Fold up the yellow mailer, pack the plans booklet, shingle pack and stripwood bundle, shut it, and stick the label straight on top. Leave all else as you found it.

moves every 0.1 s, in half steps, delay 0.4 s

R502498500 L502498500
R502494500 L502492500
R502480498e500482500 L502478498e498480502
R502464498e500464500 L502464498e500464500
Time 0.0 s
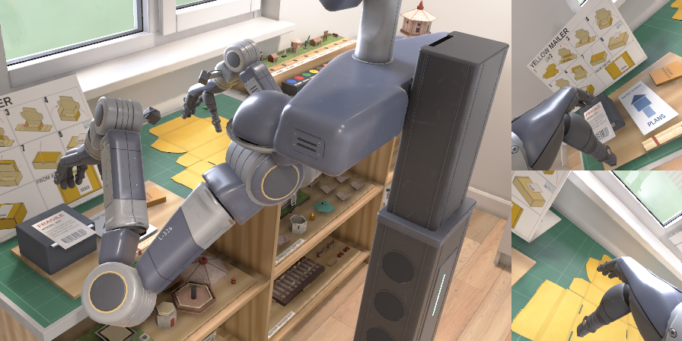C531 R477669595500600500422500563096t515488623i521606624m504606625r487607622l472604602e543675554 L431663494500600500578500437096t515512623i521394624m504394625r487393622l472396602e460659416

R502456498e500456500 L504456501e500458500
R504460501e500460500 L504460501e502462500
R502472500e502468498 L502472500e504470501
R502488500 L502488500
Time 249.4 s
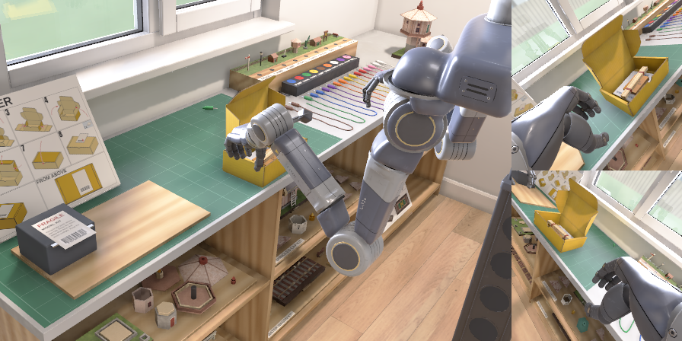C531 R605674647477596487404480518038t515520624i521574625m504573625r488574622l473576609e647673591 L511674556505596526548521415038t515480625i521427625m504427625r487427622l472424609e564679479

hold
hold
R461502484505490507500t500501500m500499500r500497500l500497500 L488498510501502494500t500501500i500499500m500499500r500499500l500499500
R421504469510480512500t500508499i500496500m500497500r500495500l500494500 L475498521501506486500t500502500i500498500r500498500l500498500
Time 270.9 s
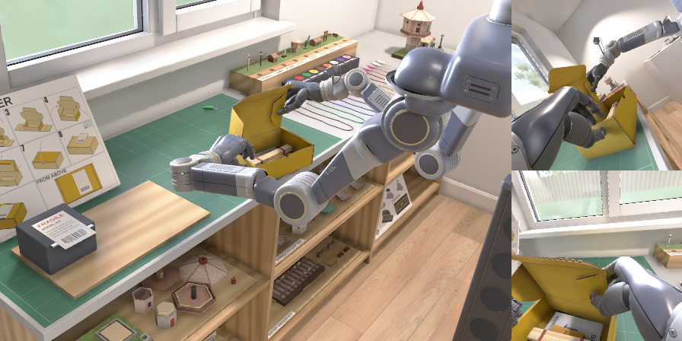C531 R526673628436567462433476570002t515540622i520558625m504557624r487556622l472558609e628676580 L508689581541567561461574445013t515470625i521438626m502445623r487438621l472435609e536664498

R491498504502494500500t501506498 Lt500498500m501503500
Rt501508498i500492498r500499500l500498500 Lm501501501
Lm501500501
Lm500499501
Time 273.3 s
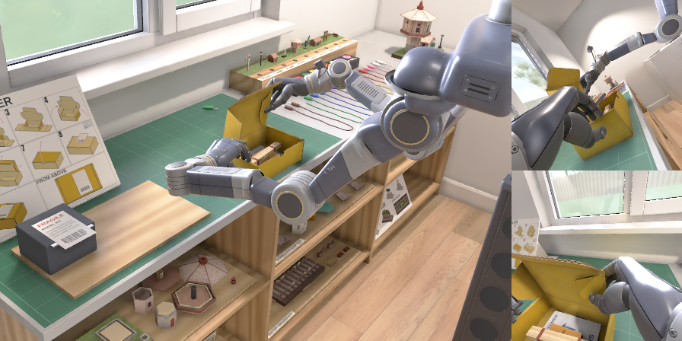C531 R520673630443568453423476559001t515540624i523556625m504556624r488555622l473554609e623671589 L505691578542567561461574445020t515468624i521434627m504433626r487437621l472435609e534662497

R501498494498494498500t501500500i501501500m500501500r500501500l500502500 Li499508498m500511498
R501500494498494498500t501497500i501503500m500504500r500504500l500504500 Li499509498m500511498
R506500499501488496500t501486500i500513499m500514500r500516500l499515500 Lm500512498
R511500508505480497500t501493500i499505499m500506500r500508499l500507500 Li499509498m500512497
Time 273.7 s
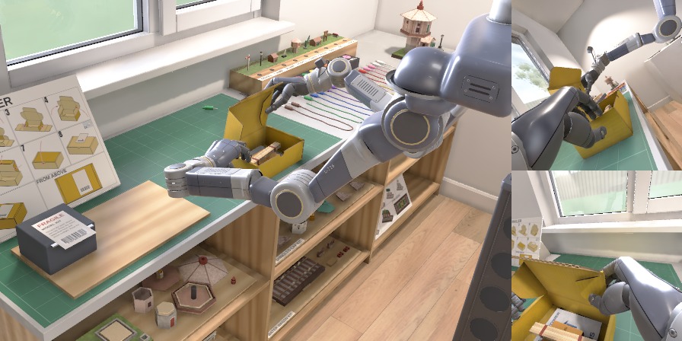C531 R520673630446568450420478556006t514537624i523559626m504558625r488557622l473555609e622670590 L505691578542567562461574446020t515468624i522434626m504433626r487437621l472435609e534662498

R513498515507476497500t501486499i499510498m500510500r500510499l501510500 Lm500513496
R513498517507474495500i498503500m500503501r500503500l500506500 Li500508498m500514496
R512498523509470496500t500486500i499510500m500510501r500510500l500513500 Li500508497
R510498529511468496500t500496501i498504501m500504501r500505500l500508500 Li500508497m501515495
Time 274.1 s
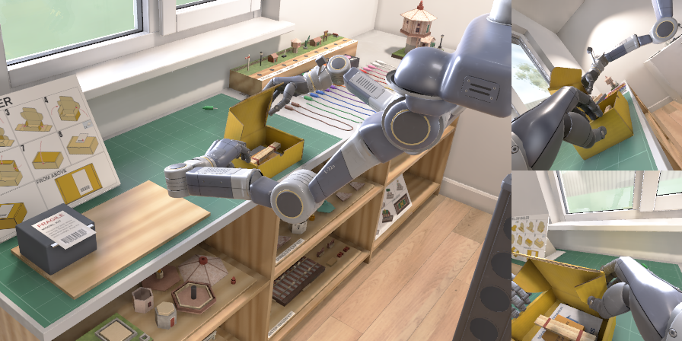C531 R522673630454570445414479546026t515527624i523568625m504567625r488568621l472566609e621668594 L505691578542567562461575446018t515468624i521437626m504434627r487437621l472435609e534662498

R510494529511470496500t500494501i499508500m500509500r500509500l500511500
R510490520513476495500t500499500i499503500m500504499r500504500l500505500 Li500508498m501515494
R509484508520492492500t500493500i500508500m500509499r500509500l500507500
R508480493525506489500t500498500i500502500m500502500r500503500l500502500 Lm500516494
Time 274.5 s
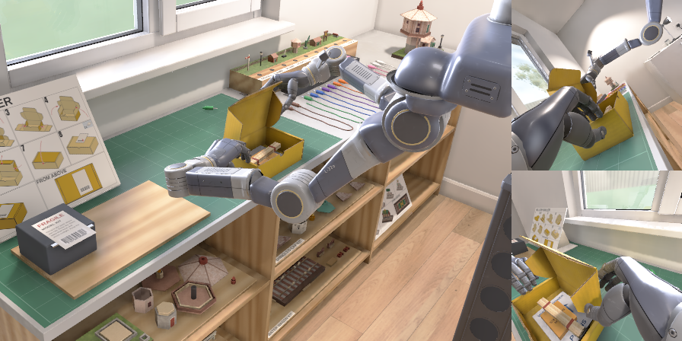C531 R525673635467574442406479526045t515515624i522576625m504575626r488575621l473577609e616659604 L505691578542566562461575446017t515469624i521438625m504435627r487437621l472435609e534662498

R506478483525514489500t500491500i500509500m500509500r500509500l500508499
R504478480525518489500t500497500i500503500m500503500r500503500l500504500
R502478480527520489500t500490500i500510500m500510500r500510500l500506499 L502522498i500507498m501516493
R501478478527520489500t500497500i500502500m500503500r500503500l501500500 Lm501516493
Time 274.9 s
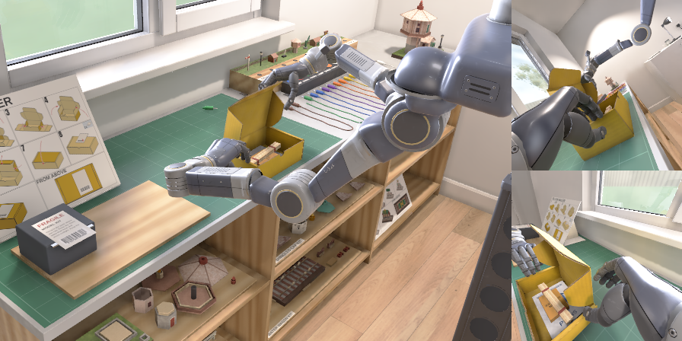C531 R528670637477585453403483516056t515511624i521583625m504583625r488583621l473584609e616656608 L505691578542566562461575446016t515469624i521439625m504436626r487437621l472435609e534662498

R494480468525522489500t500490500i500509500m500509500r500509500l500507497 Lm501517492
R486482458525522489500t500496500i500503500m500503500r500503500l500504499 Li499506498
R471488443525524487500t500493500i500507500m500507500r500507500l499506498
R456494427524526485500l500503499 Li499506499m501518492
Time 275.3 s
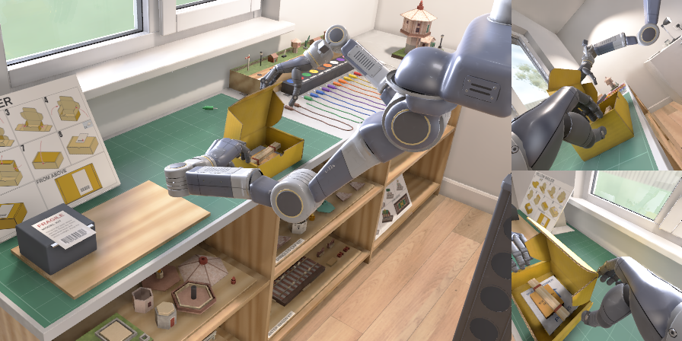C531 R529666634478594472405486527072t515504624i521590626m504590625r487591622l473590609e619661603 L505691578542566562461575446016t515469624i521439625m504436626r487437621l472435609e534662498

R449496422522526484500t500495500i500505500m500505500r500505500l500505498
R452494429521524486500m500503500r500503500e451480488 Li500505499
R470496457514514493500
R491500486 Lm501519491
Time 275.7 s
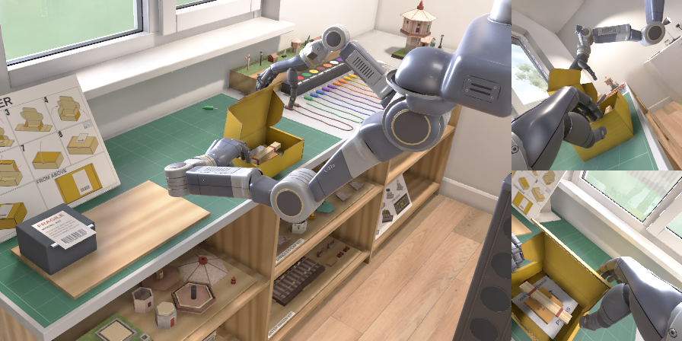C531 R523663622485599494410488542085t515497624i521597626m504597625r487597622l472596606e615662599 L505691579542566562461575446016t515468624i521439625m504436626r487437621l472435609e534662498

hold
hold
Lm500520490
hold
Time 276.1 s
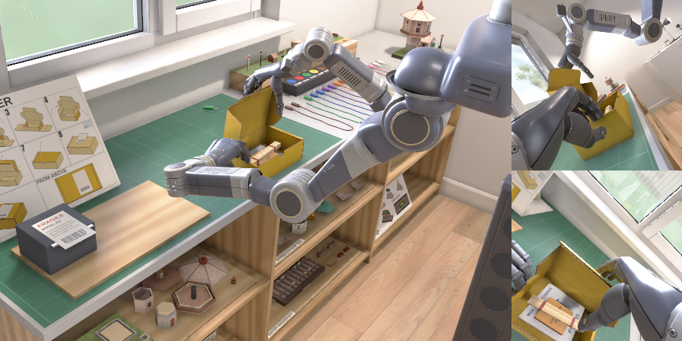C531 R517662613491599506414489551091t515493624i521600626m504600625r487600622l473599605e608659597 L505691579542566562461575446016t515468624i521439626m505436626r487437621l472435609e534662498

R498500500
R498502500 Li499504498
R498502500 Lm501520490
Li500504499m501521490
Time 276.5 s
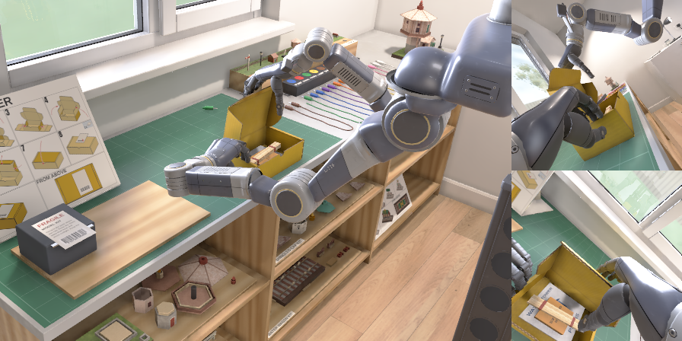C531 R517662613491599506414489550091t515493624i521600626m504600625r487600622l473599605e608660597 L505691579542566562461575446016t515468624i521439625m504436626r487437621l472435609e534662498

hold
hold
R494500472500502500500 Li500503499m499521489
R487502446500504500500
R485504436 L507522495m498521489
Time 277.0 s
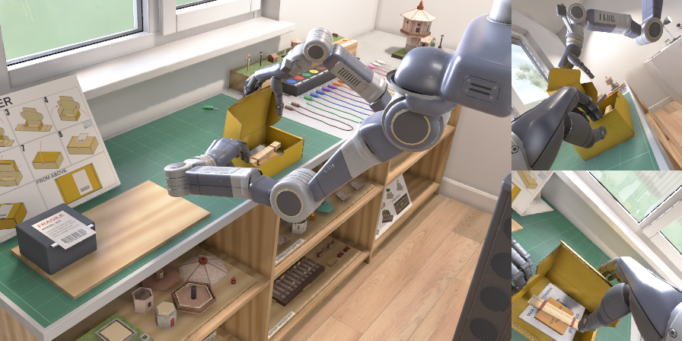C531 R517663613491599505414489550091t515493624i521600626m504600625r487600622l473599605e608660597 L505691579542566562461575446015t515468624i521439625m506437626r487437621l472435609e534662498

R489504436500502498500 Li499502500m497521490
R497506444498502498500 L509524498i499501500
R506506452495502495500 Lm498520491
R519508459492500488500 Li500499500
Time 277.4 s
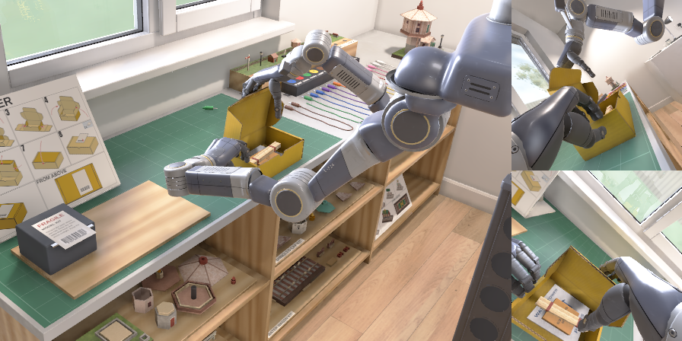C531 R515663605491599506415489552091t515493624i521600626m504600625r487600622l473599605e606660594 L505691579542566562461575446014t515468624i521440625m508438624r487437621l472435609e534662498

R525508468491500486500 L508526500i500498500m496519492
R516506483494500491500i501498500 L506524501m498519492
R505504495i501497500 Li500499501m499519493
Li500499501
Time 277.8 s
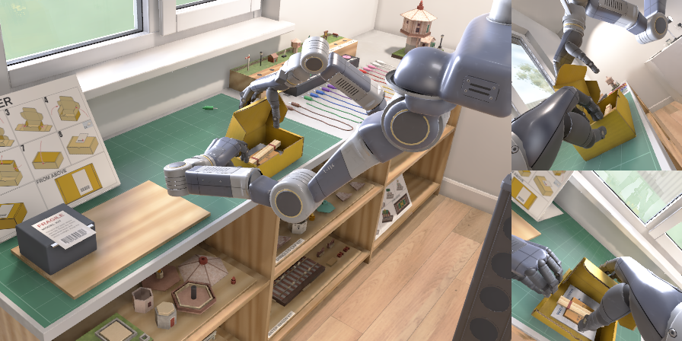C531 R516664593494600504416493553092t515493624i521601625m504600625r487600622l473599605e603660590 L505690579542566562461575446013t515468624i521441625m508439624r487437621l472435609e534662498

Ri500496501m500498500 Li500499501
R500502500498500498500 Lm505518493
R505504495491500486500i500496501
R510506492485498474500 Lm506518494r500499500
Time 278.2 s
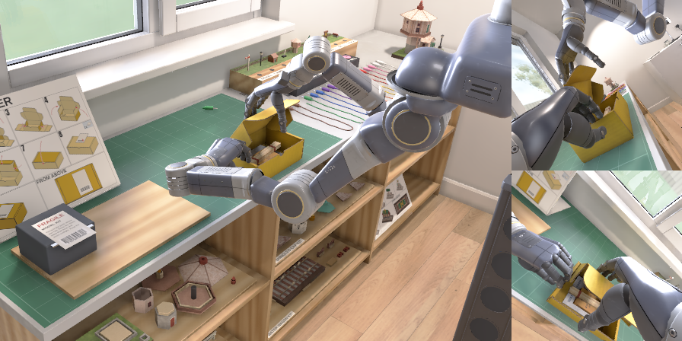C531 R519665590500600500416499554093t515493624i521602625m504601625r487600622l473599605e603660590 L506690578542566562460575447014t515468624i521439625m500440624r487438621l472435609e534662498

R508508493481498472500i501496501m500498500
R501510496481500474500t500501500r500497500l499499500
R492512500482502478500t500505501i500496501r500493500l499496502 Lm499518492r501500500
R485514503483504482500t500508502i500496501m500499501r500494500
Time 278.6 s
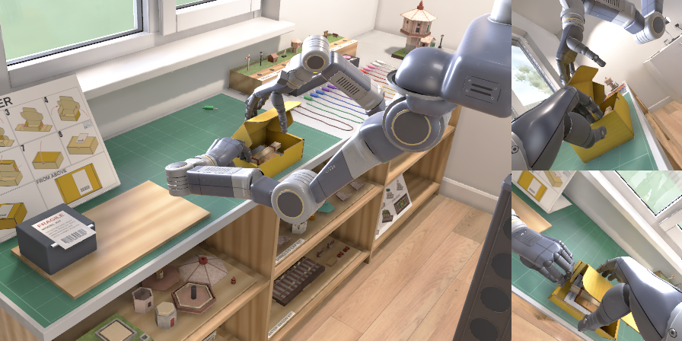C531 R520666589507600496416508554092t515493624i521601625m504600625r487600622l473599605e600658590 L506690579541566562460575447015t515468624i521438626m500439624r487438621l472435609e534662498

R476516509484504488500t500509501i500496500m500498500r500498500l500501500
R471520512487506493500t500507501i500496500m500498500
R480514510493504496500t500506500m500498500 Li500500499
Rt500506500i500497500m500497500 Lm503517492
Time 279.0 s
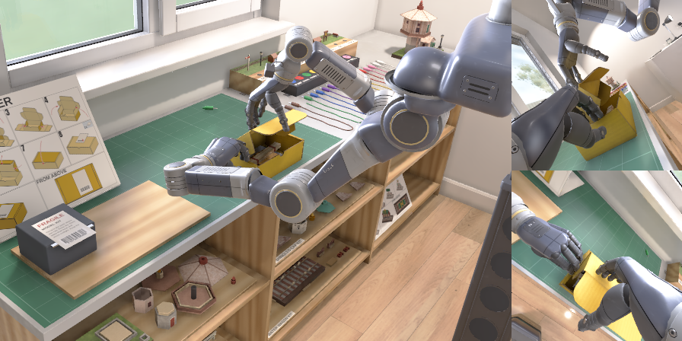C531 R520668588525595482420531551087t515496625i521597626m504599625r487596622l472595607e593651590 L505690579542566562461575446015t515468624i521438626m504438626r487437621l472435609e534662498

Rt500507500i500497500m500496500
R500502500t500507500i500496501m500496500
R500502500502500502500t500492498i501502499m500498500r500499500l499499500
R502506498510500510500t500498499i500499500m500498500
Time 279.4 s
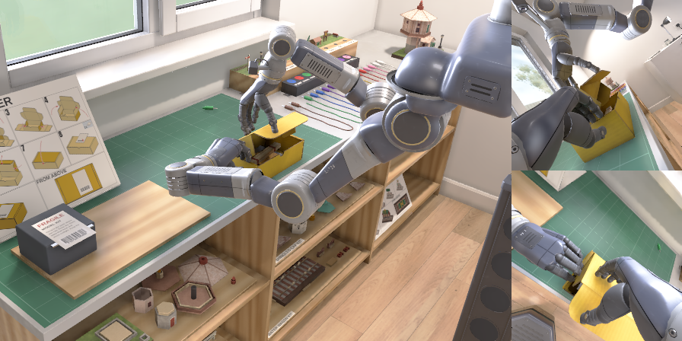C531 R516670590529592474423539551074t515505626i521591626m504596625r487595622l473595607e590648590 L506690579542566562461575447015t515468624i521438625m502439625r488437621l472435609e534662498

R505512497518500520500t500509499i500492500m500495500r500496500l500498501
R505514497521498525500t501527497i500483499m500491499
R503514496521498527500t502533495i500481498m500489499r500493500l500498501e543542499
R502514500521498525500t502532492i500481497m500488498r500489500l500495501
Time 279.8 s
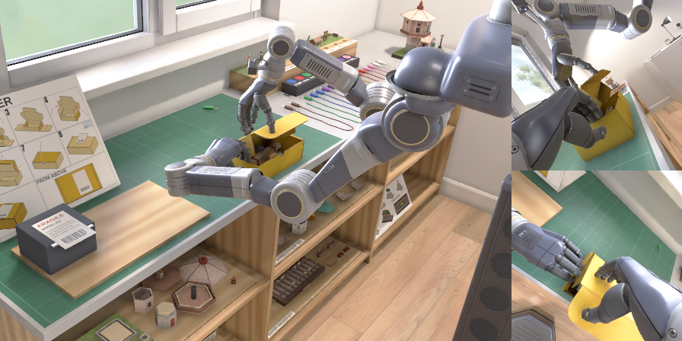C531 R515671590525594477422534552071t515506625i521591626m504593625r487594622l473592608e592650590 L505691579541566562461575446015t515468624i521438625m503438625r488437621l472435609e534662498

R500514502521498525500t502519495i500491499m500494500r500491500l499494501
R495514505518498522500t501509498i500496500m500498500r500495500
R494514507515498517500t500498500i500501500m500500501r500497500l500495500
R492512507514498513500t499490501i500505501m500500501
